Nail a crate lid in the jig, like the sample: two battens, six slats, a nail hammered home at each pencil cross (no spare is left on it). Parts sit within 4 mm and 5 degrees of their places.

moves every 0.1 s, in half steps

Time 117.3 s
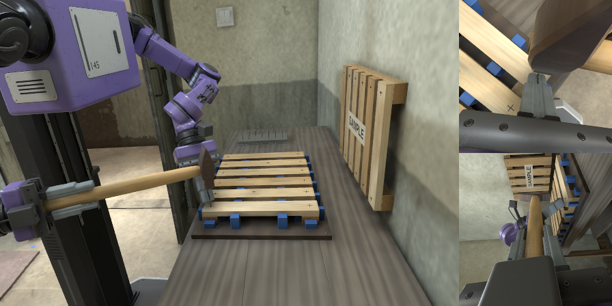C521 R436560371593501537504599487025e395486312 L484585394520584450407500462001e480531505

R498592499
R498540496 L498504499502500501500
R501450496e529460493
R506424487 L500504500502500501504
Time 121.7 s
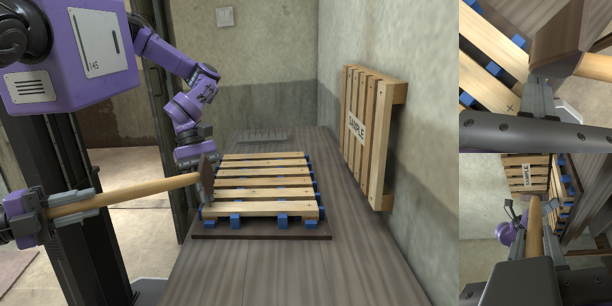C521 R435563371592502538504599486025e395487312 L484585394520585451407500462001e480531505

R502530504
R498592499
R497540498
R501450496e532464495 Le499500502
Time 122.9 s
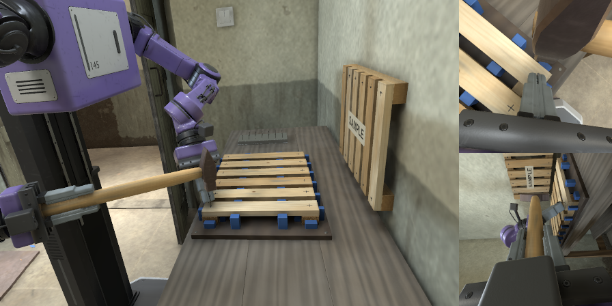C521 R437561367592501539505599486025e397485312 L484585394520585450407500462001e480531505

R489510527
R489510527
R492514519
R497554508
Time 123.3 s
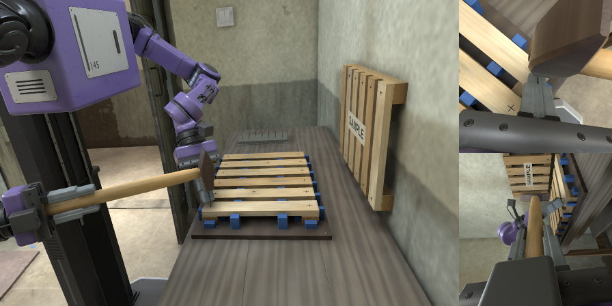C521 R436563371592501539505599486025e395488312 L484585394520585451407500462001e480531505

R501586503
R500534500
R500454500
R500424500 L499504502500500500504
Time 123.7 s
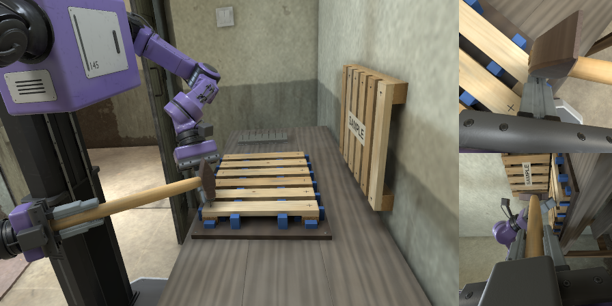C521 R435569371592498538507599487025e390495313 L484585394520585451407500462001e480531505

R503448502 L501504503500500500490
R502526504
R500580500 L499504502502500501504
R498534499 L500504500502500501490
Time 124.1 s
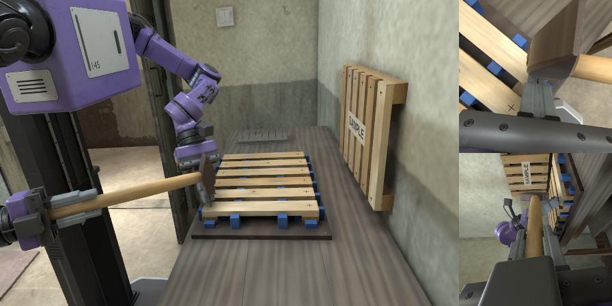C521 R436568371592501539505599486025e391493313 L484585394520584450407500462001e480531505

R500450500e531464494 Le500500500
R502420501
R504444505
R502528504
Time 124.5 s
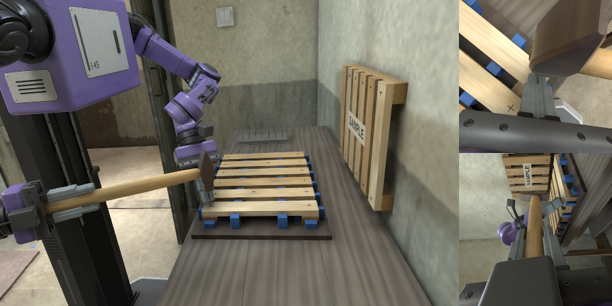C521 R436562371592502538504599486025e396487312 L484585394520584450407499462001e480531505

R500584500
R499546497
R500468500
R502436501 L499502502500500500504
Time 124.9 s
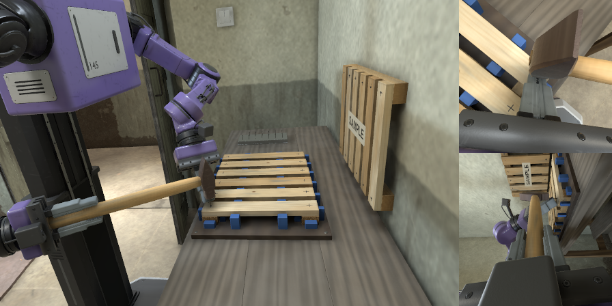C521 R435569371592499538506599487025e391494313 L484585394520585451407500462001e480531505

R502456504
R501534503
R500588500
R498536499
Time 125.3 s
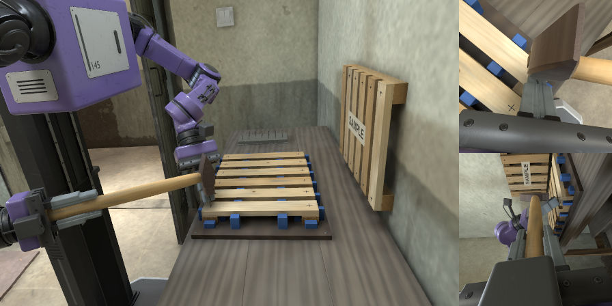C521 R435569371592500539506599486025e391493313 L484585394520584450407500462001e480531505

R500448500
R503416499e563420485 Le498502499
R503442502e542452492
R502528504
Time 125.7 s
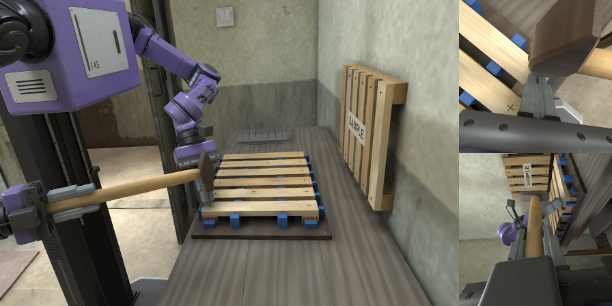C521 R436562371592502538504599485025e396487312 L484585394520584450407500462001e480531505

R499588502
R498538499
R500446500
R502412501
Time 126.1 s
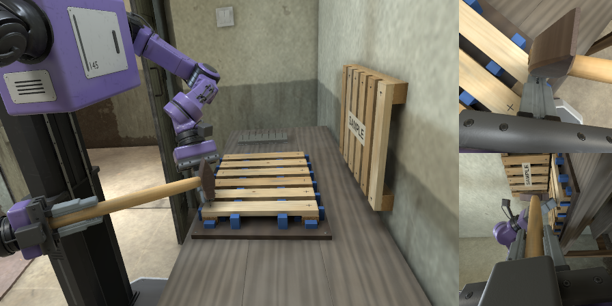C521 R435568371592500538506599487025e391493313 L484585394520585451407500462001e480531505

R504438505
R502530504
R498592499
R498538496
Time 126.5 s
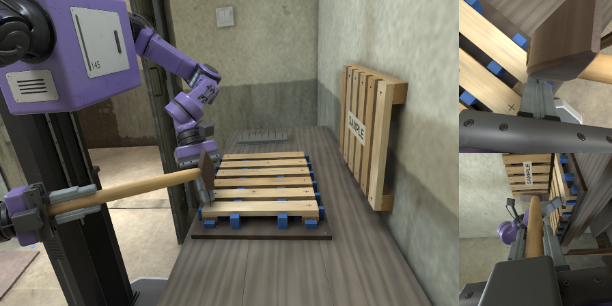C521 R436566371592501539505599486025e393491312 L484585394520584450407500462001e480531505

R501448496
R508422488
R514450480
R512490479
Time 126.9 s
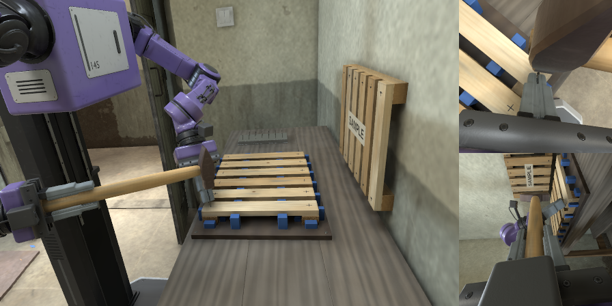C521 R436561370592502538504599486025e397485312 L484585394520584450407500462001e480531505

L500502500
hold
hold
hold
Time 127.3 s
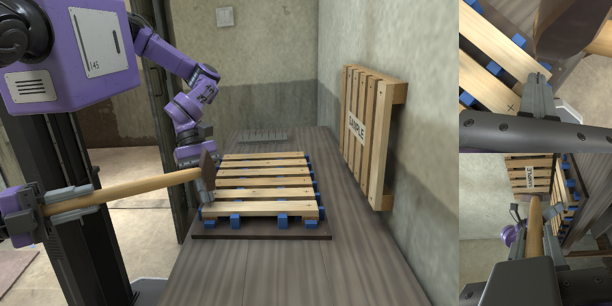C521 R437562367592501539505599486025e397485312 L484585394520585450407500462001e480531505

hold
hold
R498498499
R499496497501500496500
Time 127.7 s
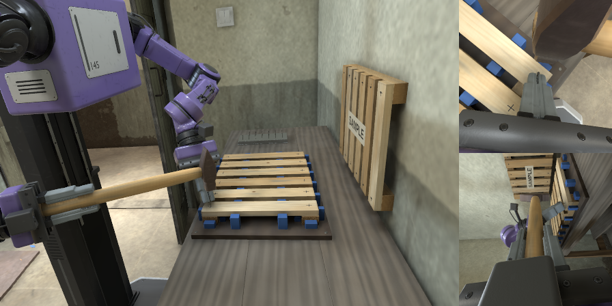C521 R437562367592501539505599486025e397485312 L484585394520584450407500462001e480531505

Re491498503
R502496497e484500502 Le500500500
Re477498501
R501498498e473502504 Le500500500
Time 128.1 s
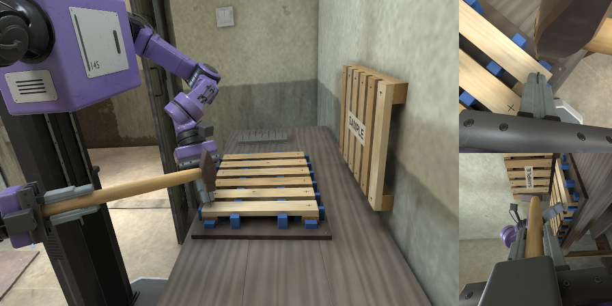C521 R437561367592502539504599485025e396484312 L484585394520584450407500462001e480531505

Re473500504
Re475502505
R502498501e476506503 Le500500500
R502498504e473506504
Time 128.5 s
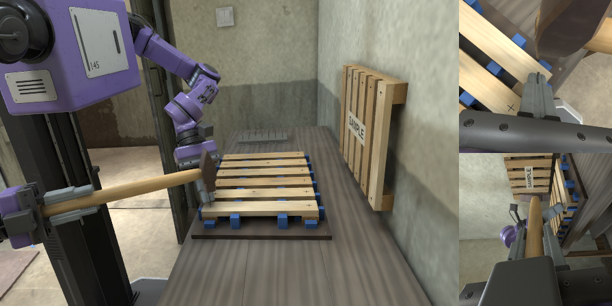C521 R437562367592502539504599485025e393484312 L484585394520584450407500462001e480531505

R504498505e476508503
Re484508502
R502496504
hold
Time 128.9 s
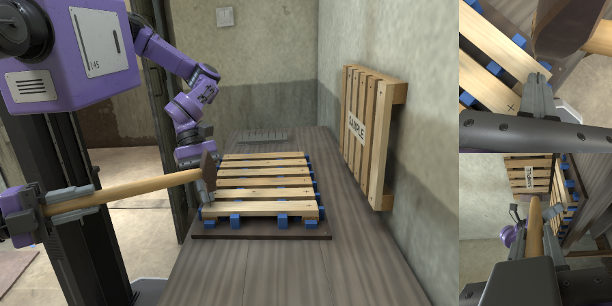C521 R437562367592502539504599485025e389484313 L484585394520584450407500462001e480531505

hold
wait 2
L500498500
L500494500
L500492500492500497500
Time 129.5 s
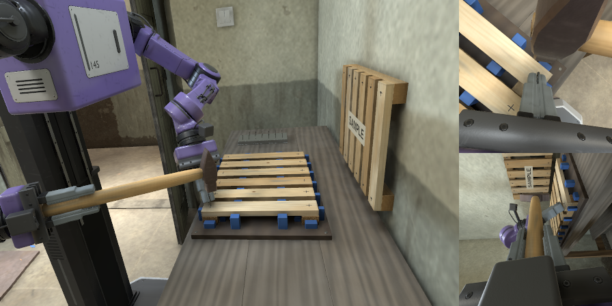C521 R437562367592502539504599485025e389484313 L484585394520585450407500462001e480531505

L500492500483500493500
L500494500476500489500
L500496500475500488500
L502500501480500491500
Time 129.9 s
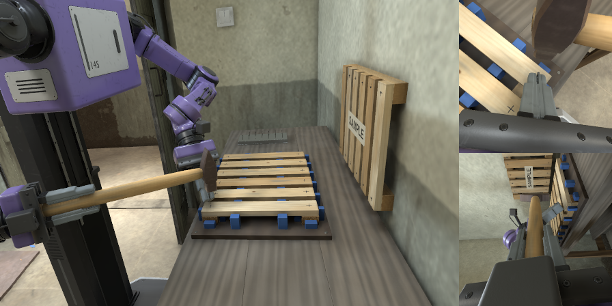C521 R437562367592502539504599485025e389484313 L484584394524577441407500462001e478533509

L500504500
L500508500
L500508500
hold
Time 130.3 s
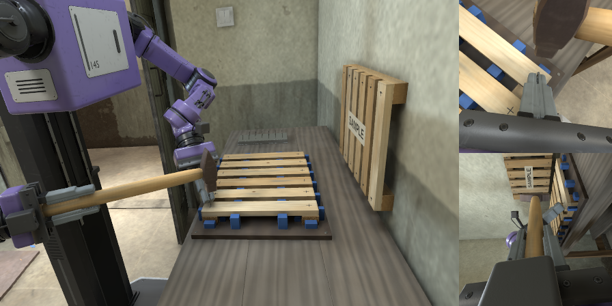C521 R437562367592502539504599485025e389484313 L485585394525574438407500462001e476535511

hold
hold
R493504517
R489510531
R487510533
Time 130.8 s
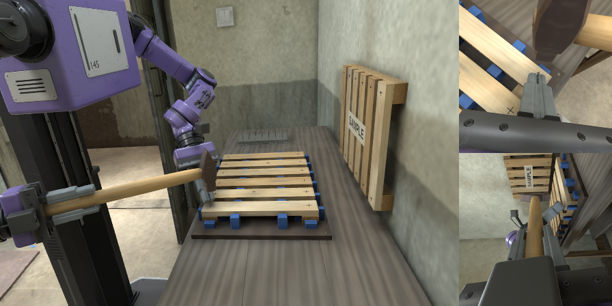C521 R437563369592501538505599485025e389485313 L485585394525574438407500462001e476535512

R493514522
R497554508
R501586503
R502534501 L500506500
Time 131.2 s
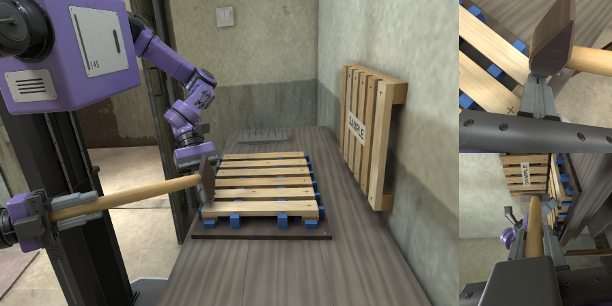C521 R436569371592499539507599486025e390494313 L485585394525574438407500462001e476535512

R502458501
R502428501
R502450501
R500524500
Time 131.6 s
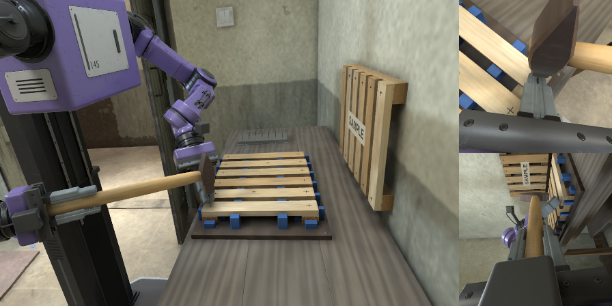C521 R436564372592503539503599485025e389487313 L485585394525574438407500462001e476535511

R501580498
R501534498
R502452501
R503422502
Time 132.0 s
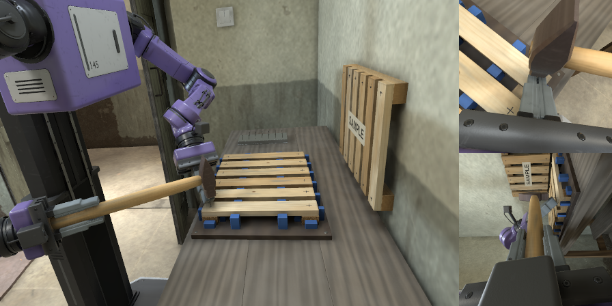C521 R436569371592499539507599486025e390494313 L485585394525574438407500462001e476535512

R501444503
R502526501
R501584498
R501546498503500495500
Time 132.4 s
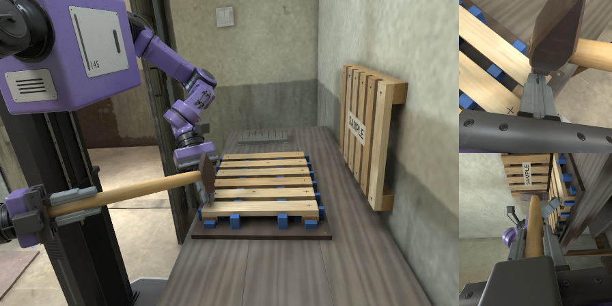C521 R436567371592501538505599486025e390492313 L485585394525574438407500462001e476535511

R502470501
R502438501
R501456503
R500532500
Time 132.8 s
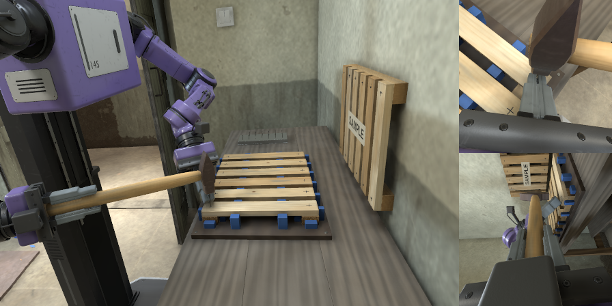C521 R436564372592502538504599485025e389487313 L485585394525574438407500462001e476535511

R500588500
R501538498
R502450501e494454498 Le498502499
R503416502
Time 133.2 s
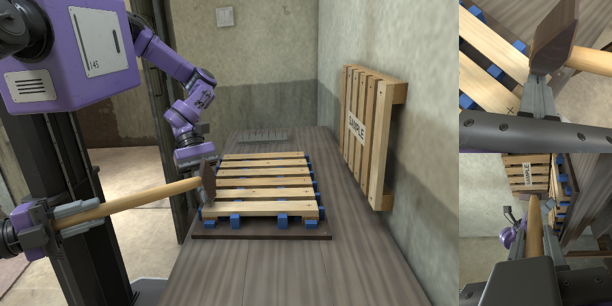C521 R436569371592498538507599487025e391495313 L485585394525574438407500462001e476535512

R501442503
R502526501 L499506502502500501490
R501588498
R501538498
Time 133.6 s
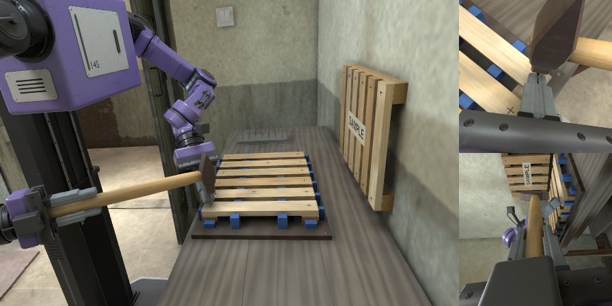C521 R436568371592501538505599486025e390493313 L485585394525574438407500462001e476535511

R502446501
R501412503
R501438503
R502528501
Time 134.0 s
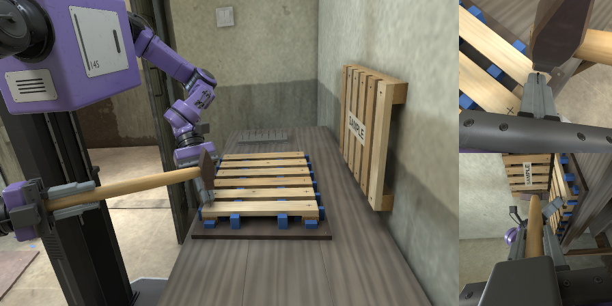C521 R436561372592502538504599485025e388485313 L485585394525574438407500462001e476535511

R501592498
R501540498
R503448499e496452499 Le498502499
R507422486
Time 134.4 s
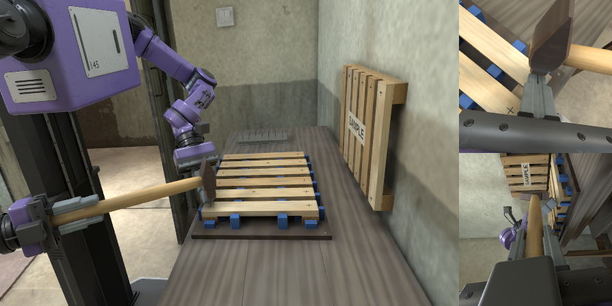C521 R436567371592501538505599486025e390492313 L485585394525575438407500462001e476535511

R512448475
R514488473
R509504480
hold
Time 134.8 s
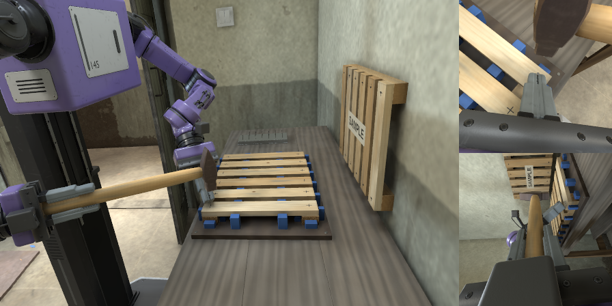C521 R437562368592501538504599486025e389484313 L484585394525574438407500462001e475536511

hold
hold
R494492520
R487490533502498494500
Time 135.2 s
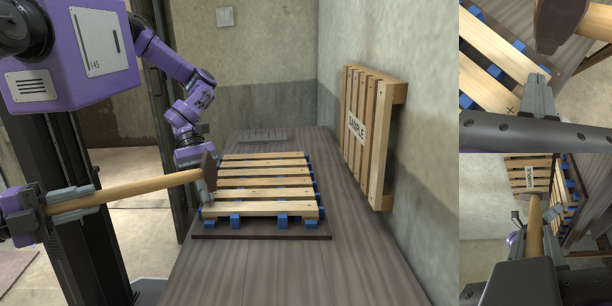C521 R437562368592501538505599486025e389484313 L484585394525574438407500462001e475536511

R486490534
R491504523
R496566509
R501614503501500496500
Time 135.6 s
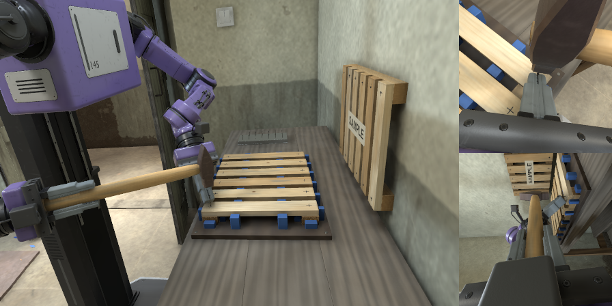C521 R435563372592501539505599486025e389488313 L484585394525574438407500462001e475536511

R502546501
R502438501
R502400501
R501430503 L501506503
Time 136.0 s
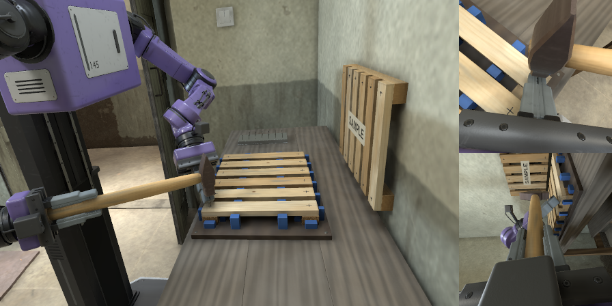C521 R435564372592503539504599485025e389487313 L485585394525574438407500462001e475536511

R502534501
R501610498
R501556498
R502450501e496456499 Le502500497
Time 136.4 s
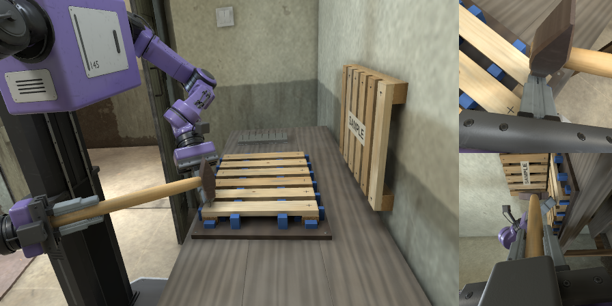C521 R435571372592497539508599487025e391497313 L485585394525574438407500462001e475536512

R502408504 L500506500500500500504
R502434504
R502540501 L501506503502500501490
R501616498
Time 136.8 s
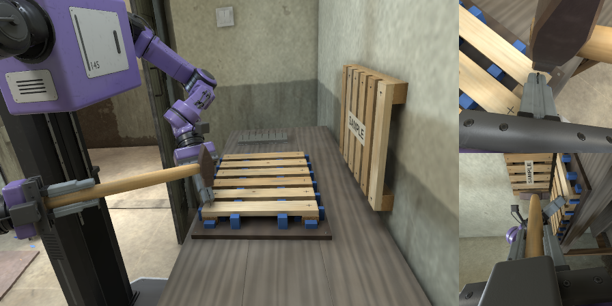C521 R435562372592501539505599485025e389487313 L485585394525574437407500462001e476536511

R499550497 L500506500
R502432501
R503388502
R502420504
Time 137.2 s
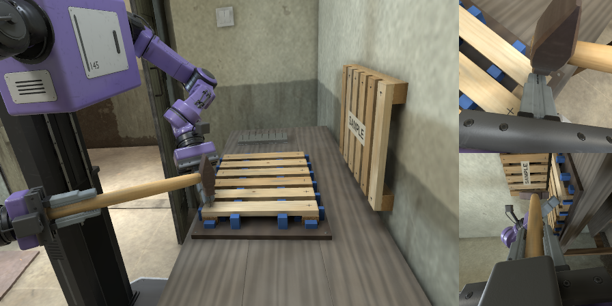C521 R435563372592503539503599485025e389486313 L485585394525574438407500462001e476535511

R501536503
R500622500
R501562498
R504450498e496452499 Le499500497
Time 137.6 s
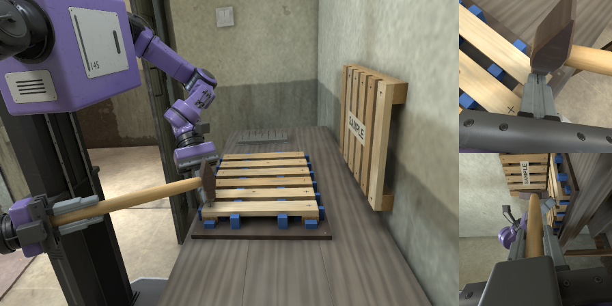C521 R435571372592497539508599487025e391497313 L485585394525575438407500462001e476535512

R509414487 L500506500500500500504
R514438476
R512482475
R509502480
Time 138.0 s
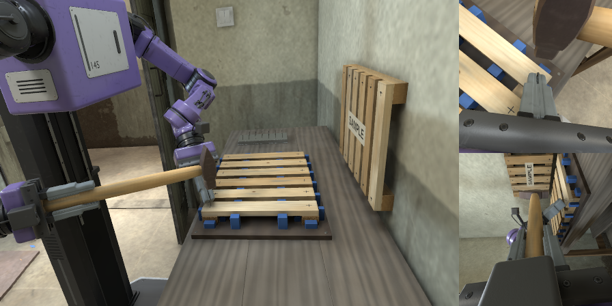C521 R437561369592501539505599485025e389484313 L485585394525574438407500462001e476536511

hold
hold
R502496501
hold
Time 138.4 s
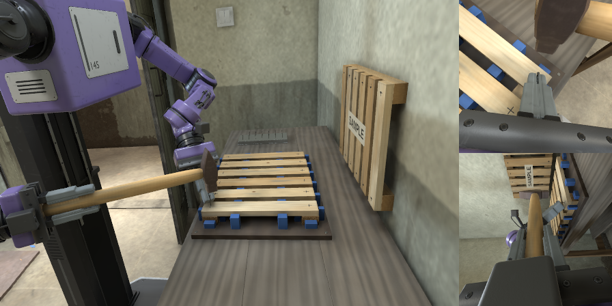C521 R437562368592501539505599485025e389484313 L485585394525574438407500462001e476536511

hold
L500500500
L500496500
L499494497509500504500
L502496494515500506490
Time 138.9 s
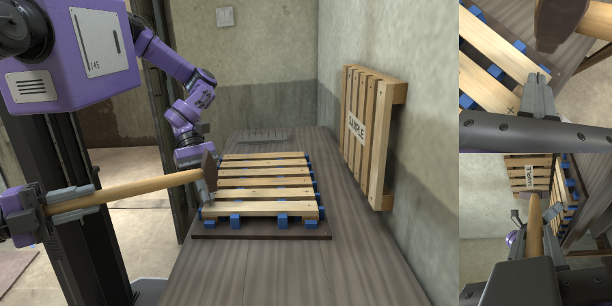C521 R437562368592501539505599485025e389484313 L485585394525575439407500462001e476535511

L502498494
L501504496509500504500
L500506500
L500508500
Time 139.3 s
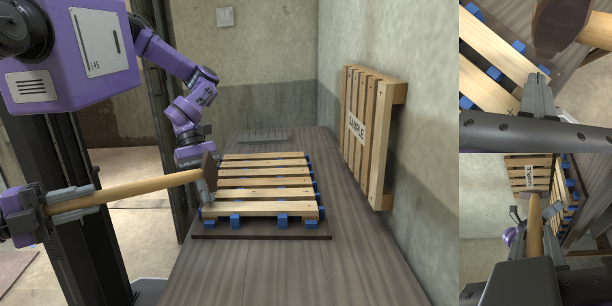C521 R437562368592501539505599485025e389484313 L485585393523579444407500462001e478533507

hold
hold
hold
hold
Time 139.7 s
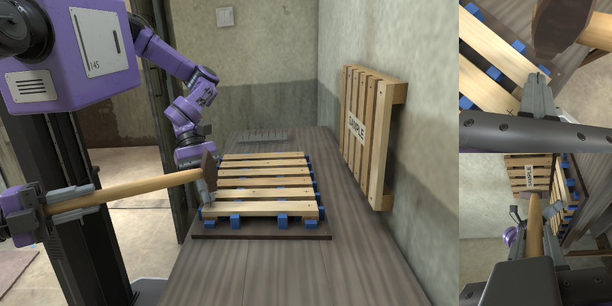C521 R437562368592501539505599485025e389484313 L485585393523579443407500462001e478533507

L499508502
L498508506
L497508508
hold
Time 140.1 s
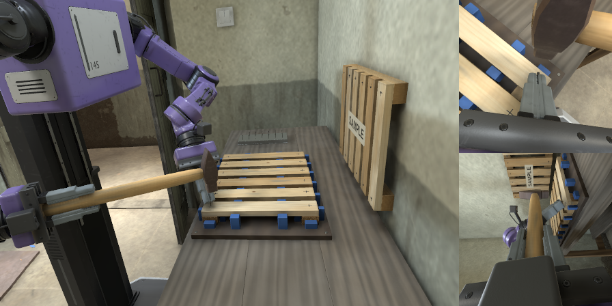C521 R437562368592501539505599485025e389484313 L485585393523579443407500462001e478533508

L497508508
hold
hold
hold
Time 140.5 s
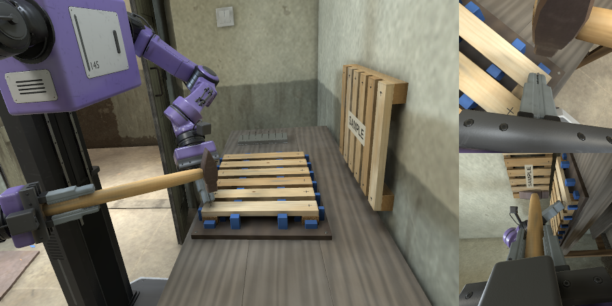C521 R437562368592501539505599485025e389484313 L485585394523579443407500462001e478533508

hold
L499500502
L500496500502500501500
L500494500496500499500e493508507
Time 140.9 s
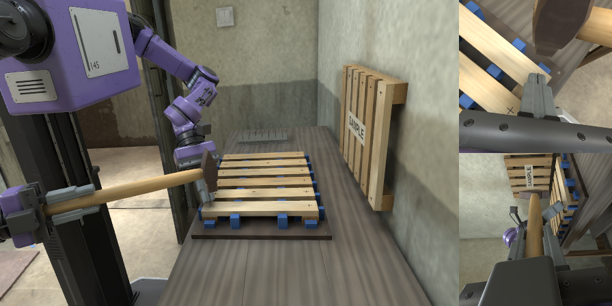C521 R437562368592501539505599485025e389484313 L485585394523579443407500462001e478533508

L502494501489500495500
L501498503
L499502504
L499506502497500498500
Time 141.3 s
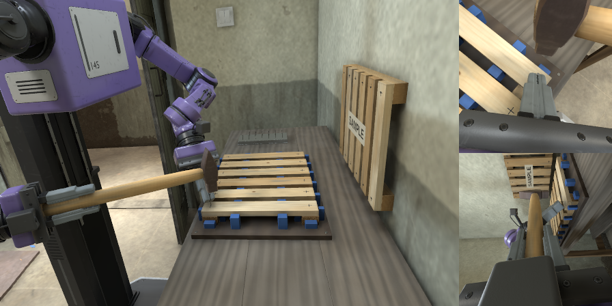C521 R437562368592501539505599485025e389484313 L485584394525576440407500462001e476535510

L500508500
L500508500
hold
hold
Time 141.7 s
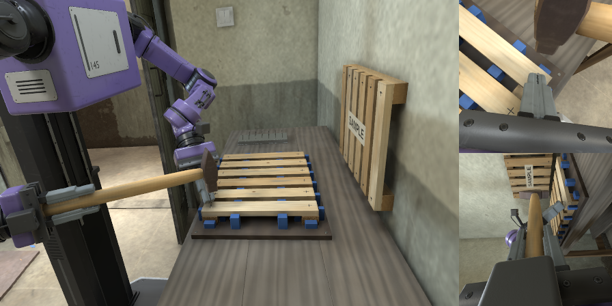C521 R437562368592501539505599485025e389484313 L485585394525575439407500462001e476535511

hold
R493506517
R487512533501498496500
R487512533
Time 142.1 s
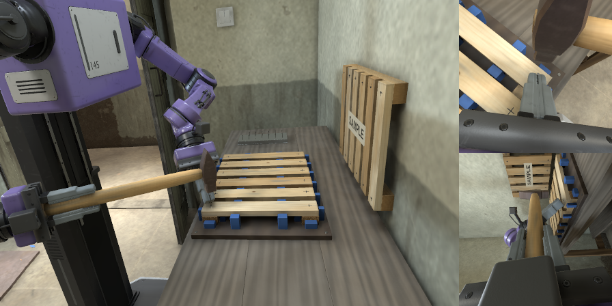C521 R436563370592502539505599485025e389486313 L485585394525575439407500462001e476535511

R493516522
R498556511
R498588506
R501534503
